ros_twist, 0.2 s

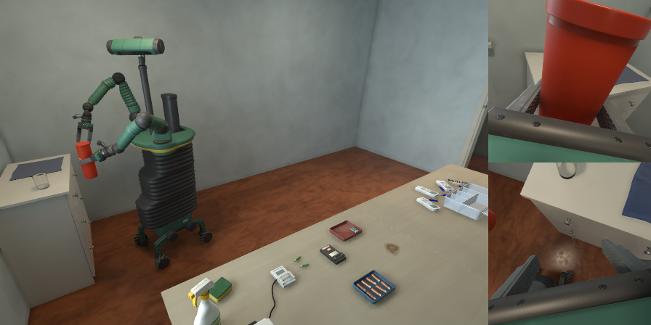R 464 -269 330, 38 14 -92, 35 -94 0, 107. L 550 26 296, 69 -65 -31, -68 -73 0, 78. Base. Camera 909 1927 981, -63 -66 -41, -72 70 -2

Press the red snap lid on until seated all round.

right_twist: {linear: {x: 0.000, y: -0.003, z: -0.001}, angular: {x: 0.00, y: 0.00, z: 0.00}}
right_gripper: {position: 0.107}
left_twist: {linear: {x: 0.000, y: -0.003, z: 0.000}, angular: {x: 0.01, y: 0.00, z: 0.00}}
left_gripper: {position: 0.076}
cmd_vel: {linear: {x: 0.100, y: -0.266}, angular: {z: -0.27}}
